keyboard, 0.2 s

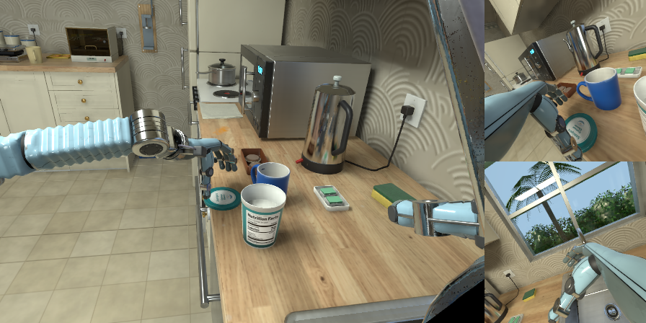R 178 110 156, -1 45 89, 100 1 1, 108, tips 16 23 126, 25 155 127, 7 155 127, -11 156 122, -28 156 103. L -37 377 655, 25 97 -5, -39 6 -92, 108, tips 16 -23 126, 25 -155 127, 6 -155 127, -11 -156 122, -28 -156 103. Camera 438, 2 45 89, 100 -5 0

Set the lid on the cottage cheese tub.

L> d2 f5 s2 j4
